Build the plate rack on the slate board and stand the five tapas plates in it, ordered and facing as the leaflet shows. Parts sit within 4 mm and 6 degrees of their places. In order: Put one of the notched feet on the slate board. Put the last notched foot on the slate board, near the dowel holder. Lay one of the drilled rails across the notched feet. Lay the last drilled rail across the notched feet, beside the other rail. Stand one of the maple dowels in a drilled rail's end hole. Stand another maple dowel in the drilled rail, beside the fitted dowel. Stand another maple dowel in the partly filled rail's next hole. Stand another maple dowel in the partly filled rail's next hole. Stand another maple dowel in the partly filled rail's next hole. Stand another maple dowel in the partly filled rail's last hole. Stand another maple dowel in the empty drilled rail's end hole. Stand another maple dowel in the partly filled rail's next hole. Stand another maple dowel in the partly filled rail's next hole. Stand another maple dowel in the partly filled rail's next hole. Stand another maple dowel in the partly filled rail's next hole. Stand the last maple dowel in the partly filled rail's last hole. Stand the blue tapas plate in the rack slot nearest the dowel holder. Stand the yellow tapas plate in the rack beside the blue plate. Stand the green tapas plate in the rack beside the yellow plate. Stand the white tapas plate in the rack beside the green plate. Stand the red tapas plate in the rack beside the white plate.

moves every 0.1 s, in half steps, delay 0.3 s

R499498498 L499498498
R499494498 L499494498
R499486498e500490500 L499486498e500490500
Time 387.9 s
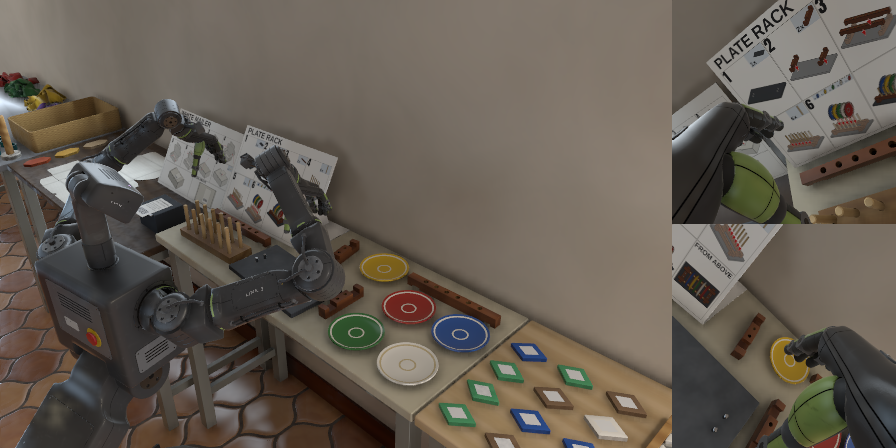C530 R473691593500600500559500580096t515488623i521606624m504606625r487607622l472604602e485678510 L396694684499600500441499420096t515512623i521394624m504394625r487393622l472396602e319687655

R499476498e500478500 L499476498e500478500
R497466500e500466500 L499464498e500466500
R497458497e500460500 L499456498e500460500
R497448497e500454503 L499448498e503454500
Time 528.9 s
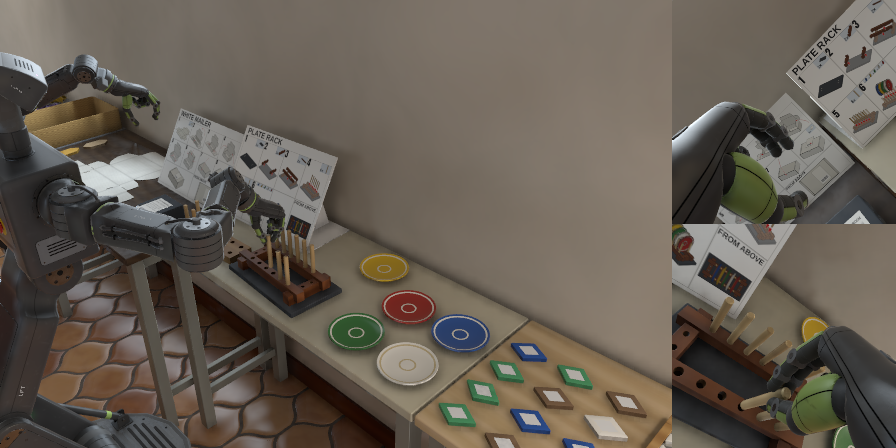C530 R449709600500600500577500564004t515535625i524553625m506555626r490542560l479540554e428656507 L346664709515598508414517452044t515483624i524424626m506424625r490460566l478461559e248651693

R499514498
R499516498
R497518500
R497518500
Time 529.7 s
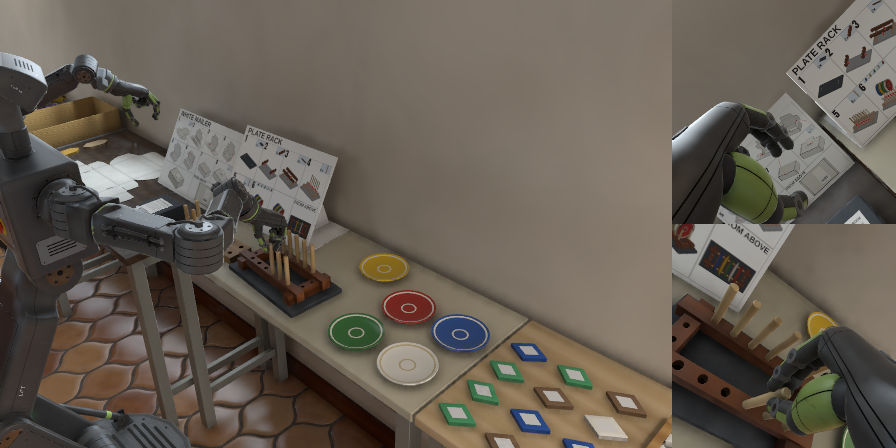C530 R450716600500600500577500564004t515535625i524553625m506555626r490542560l479540554e428658508 L346664709515598508414517452044t515483624i524424626m506424625r490460566l478461559e248651693

hold
Rt499503499i500499500m500497499
R499498498t500501500i500499500m500499500
Rt500498500i500502500m500502500
R499498498t500496500i500505500m500504500
Rt500490499i500512500m500513499r500499502l500500501
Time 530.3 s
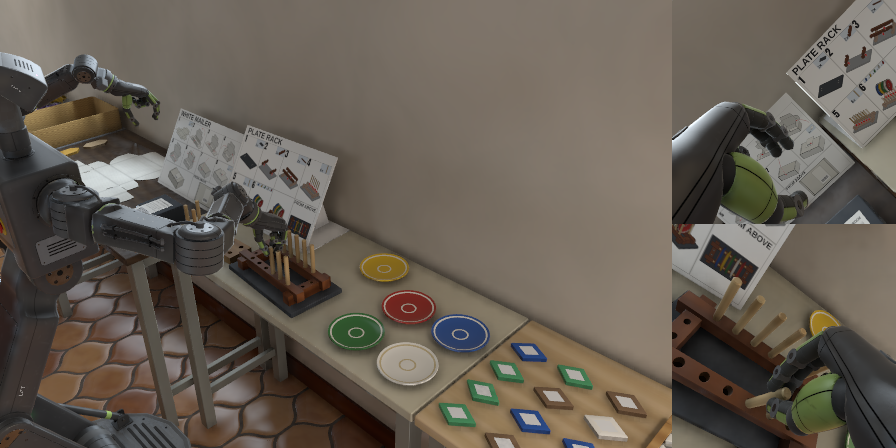C530 R450718600500600500577500564004t515535625i524553625m506555626r490542560l479540554e428659508 L346664709515598508414517452044t515483624i524424626m506424625r490460566l478461559e248651693

R499494498t500486499i500517500m500517499r500498503l500499503
R499478498t500490500m500513499r500498503l500499504
R496462501m500505499r500499503l500499504
R478454518m500501500l500500502
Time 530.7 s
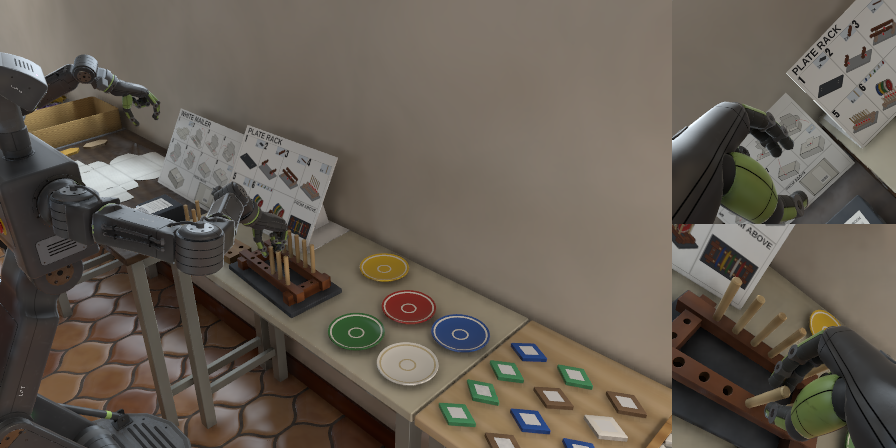C530 R450718600500600500577500564019t515528624i524562625m506564626r490541561l479540555e428659508 L346664709515598508414517452044t515483624i524424626m506424625r490460566l478461559e248651693

R460454536t500501500r500500502l500500501e518484537
R444464554t500501500
R434476565m500499500r500501501l501500501
R428482570r500501501
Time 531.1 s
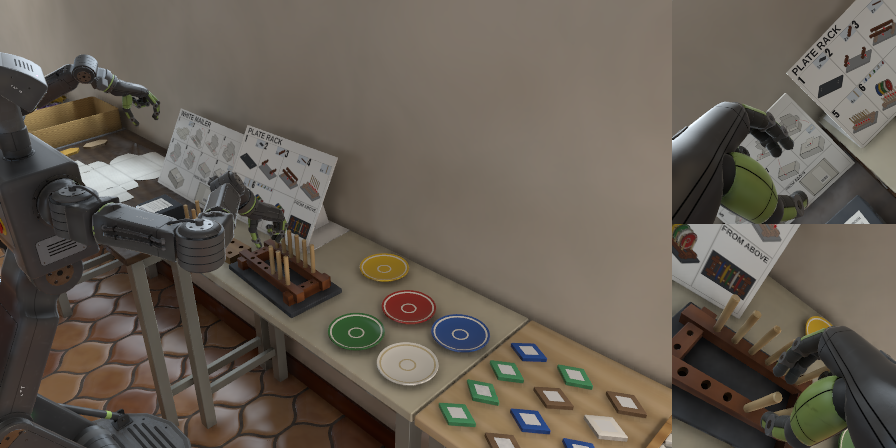C530 R448711603500600501577499564037t515520625i524572625m506573625r490540564l478539559e429657509 L346664709515598509414517452044t515483624i524424626m506424625r490460566l478461559e248651693

R428486570
R428490570
R428494570
R429498569
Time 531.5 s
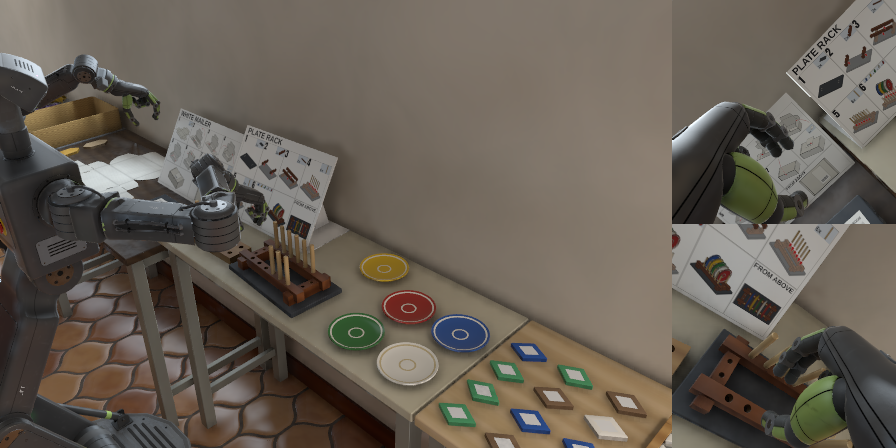C530 R434706618500600500577500564036t515521625i524572625m506572625r490540566l479539560e434656524 L346664709515598508414517452044t515483624i524424626m506424625r490460566l478461559e248651693

R428502567e493496607
R428504567
R429506569
R429512569
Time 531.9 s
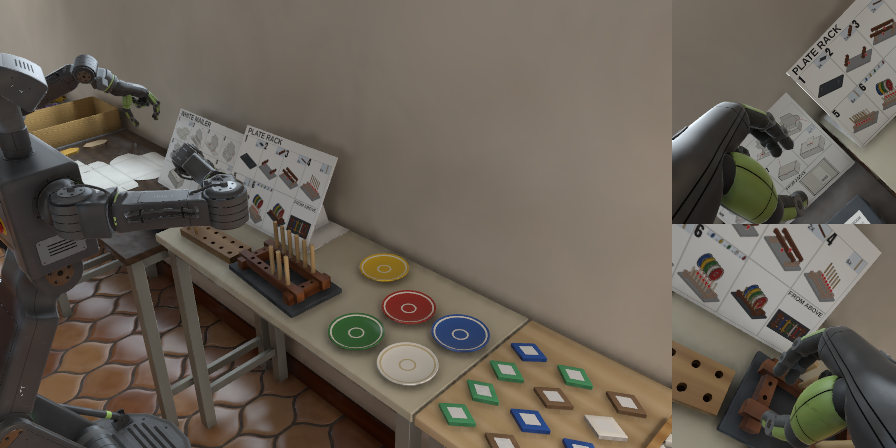C530 R418705634500600500577500563036t515521625i524572625m506572625r490540566l479539560e436656546 L346664709515598508414517452044t515483624i524424626m506424625r490460566l478461559e248651693

R431514567
R431518567
R433520566500498500500
R433522563
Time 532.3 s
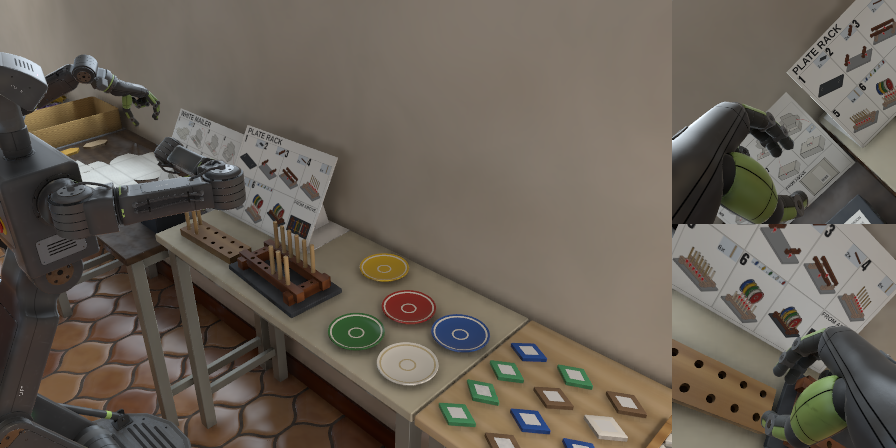C530 R403708649500600500577500564036t515521625i524572625m506572625r490540566l479539560e431656569 L346664709515598508414517452044t515483624i524424626m506424625r490460566l478461559e248651693

R439524558
R452518545
R469512528
R486506511
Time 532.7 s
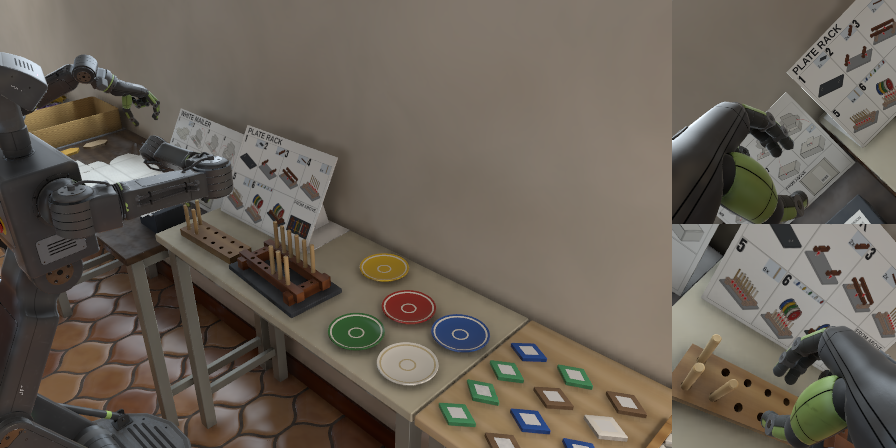C530 R388713664500600499577501564036t515521625i524572625m506572625r490540566l479539560e421658588 L346664709515598508414517452044t515483624i524424626m506424625r490460566l478461559e248651693

R496500501
hold
hold
hold
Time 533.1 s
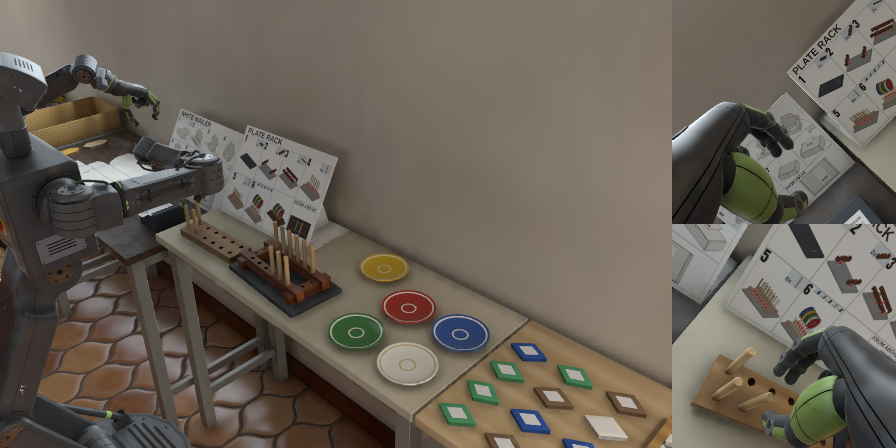C530 R382715670500600500577500564036t515521625i524572625m506572625r490540566l479539560e414660596 L346664709515598508414517452044t515483624i524424626m506424625r490460566l478461559e248651693

hold
hold
R502498496
hold
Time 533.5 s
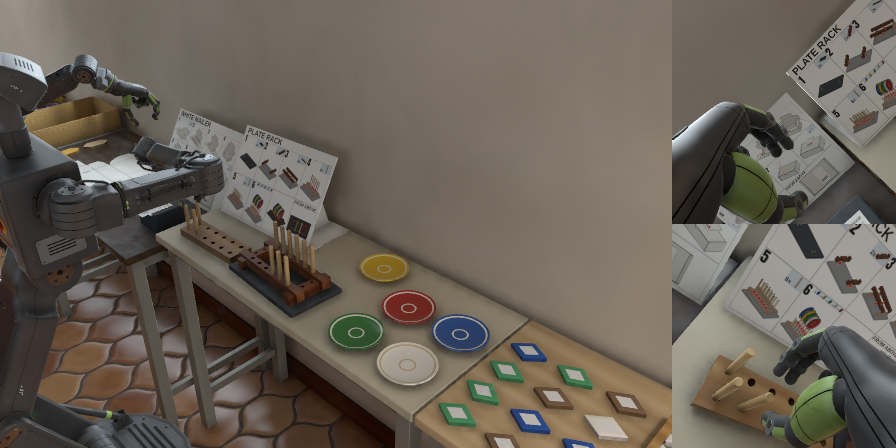C530 R382715670500600500577500564036t515521625i524572625m506572625r490540566l479539560e414660596 L346664709515598508414517452044t515483624i524424626m506424625r490460566l478461559e248651693

hold
hold
R502514496t500506500i500496500m500495500
R503530495498500501500
R503534495t500505500i500496500m500495500
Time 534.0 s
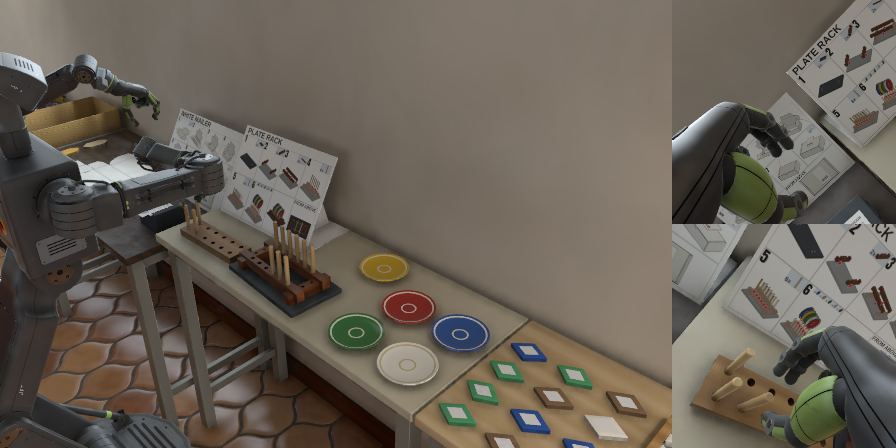C530 R382715670500600500577500564036t515521625i524572625m506572625r490540566l479539560e414660596 L346664709515598508414517452044t515483624i524424626m506424625r490460566l478461559e248651693

R502528496t500505500i500496500m500495500
R500526497t500505500m500495500
R497522497i500496500m500495500
R499512496t500505500i500496500m500495500
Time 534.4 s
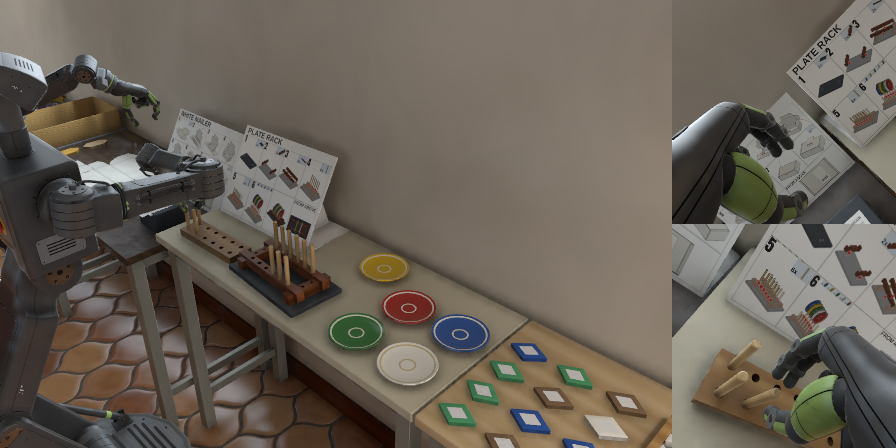C530 R383721670499600499577501564025t515527625i524568625m506567625r490540566l479539560e414663595 L346664709515598508414517452044t515483624i524424626m506424625r490460566l478461559e248651693

R500502497t500505500i500496500m500495500
Rt499505500i500496500m500495500
Rt499505500i500496500m500495500
Rt500505500i500496501m500495500
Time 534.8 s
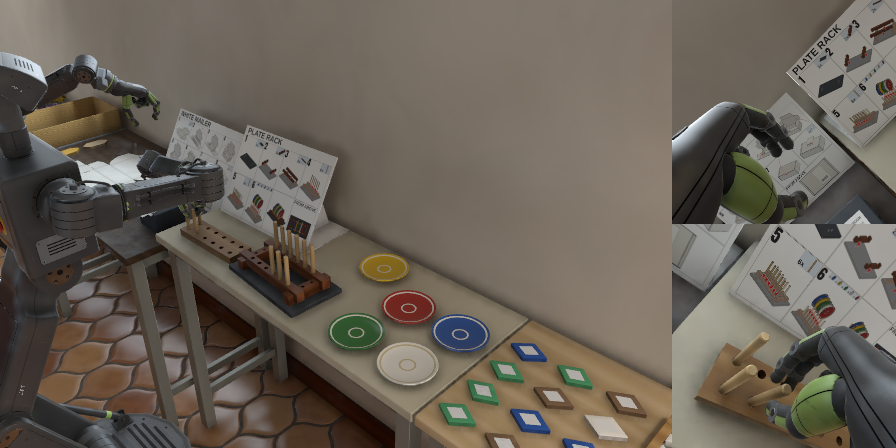C530 R383726670499600499577501564014t516533625i524563625m506560625r490540566l479539560e414666595 L346664709515598508414517452044t515483624i524424626m506424625r490460566l478461559e248651693

Ri500496500m500494500
Rt500504498i499499499m500499499
Rt501509497i499497498m500498498r500500498l500500498
Rt501513495i499495498m500497497r500500497l500500497
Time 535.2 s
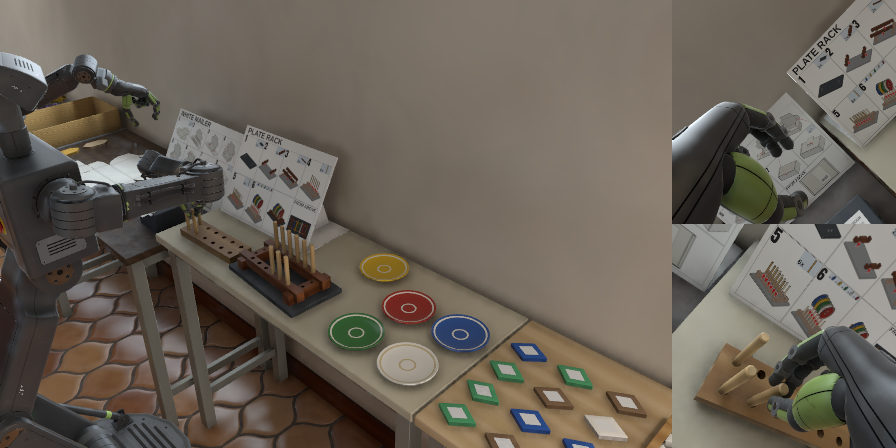C530 R383726670499600499577501564005t515537625i524559626m506555626r490540566l479539560e414666595 L346664709515598508414517452044t515483624i524424626m506424625r490460566l478461559e248651693

Rt501509497
R500492497t500507498i499495499m500497499r500500497l501500497
R499474496t500505498m500500501r500500497
R502456493502500499500t500505499i499495499m500501501l501501498
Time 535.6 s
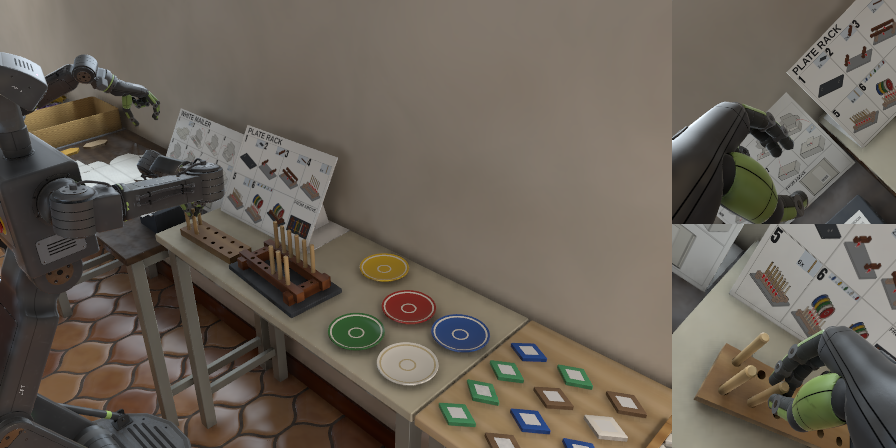C530 R383726670499600499577501564001t515540624i524560626m507553624r490540564l479539558e414666595 L346664709515598508414517452044t515483624i524424626m506424625r490460566l478461559e248651693

R515444480r500500497l500500498
R532440463t501504499m500501500r500501498l500501498e533476465
R551448445
R563458435t501503499r499502499
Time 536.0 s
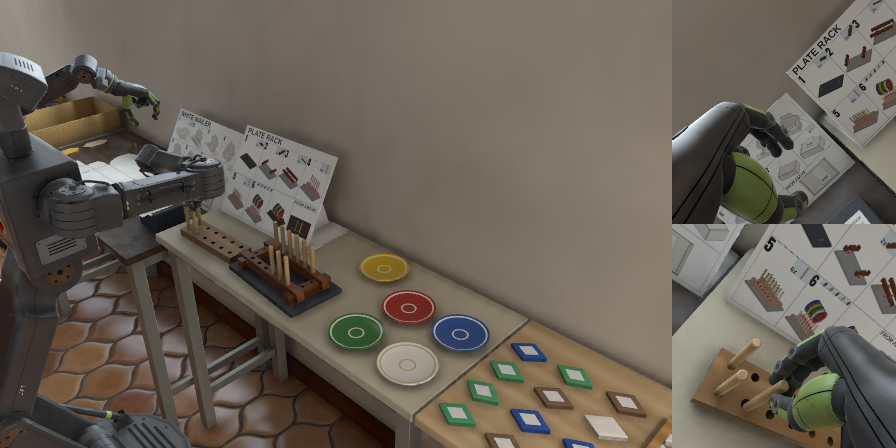C530 R383719669500600500577500564001t515540624i525560626m506552625r490540561l479540555e414663595 L346664709515598508414517452044t515483624i524424626m506424625r490460566l478461559e248651693

R568466428
R570470427i498495498m500501501r500501500
R570474427t501502499i498496498m500502501r500500501l500500501
R570476427
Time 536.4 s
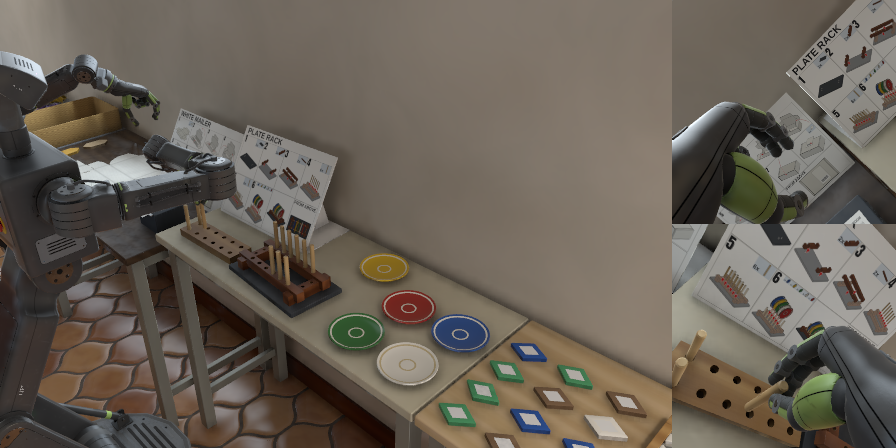C530 R395709658500600500577500564002t515540624i525560626m506553624r490542559l479540553e423658584 L346664709515598508414517452044t515483624i524424626m506424625r490460566l478461559e248650693

R571482426
R571486426r500500501
R571490426
R571496426
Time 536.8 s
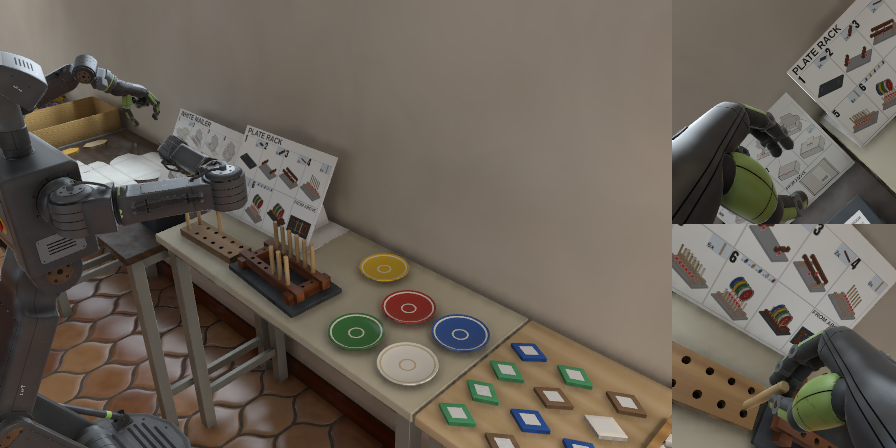C530 R410704642500600500577500564002t515539624i524561626m506553625r490542559l478541554e433654563 L346664709515598508414517452044t515483624i524424626m506424625r490460566l478461559e248650693

R571500426
R571504426
R571508426
R569514430
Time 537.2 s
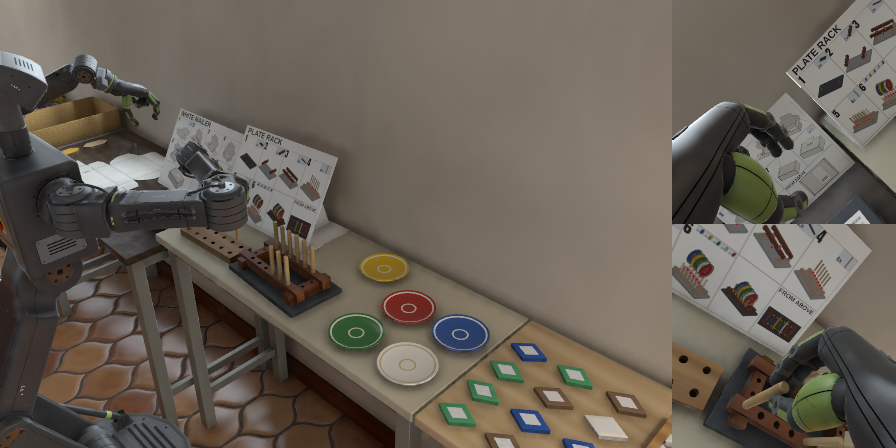C530 R426703626500600500577500564003t515539624i524560625m506554625r490542560l478540554e436653541 L346664709515598508414517452044t515483624i524424626m506424625r490460566l478461559e248651693

R554522445
R535528464
R516520482t500504499i500495499
R505506493t500503499
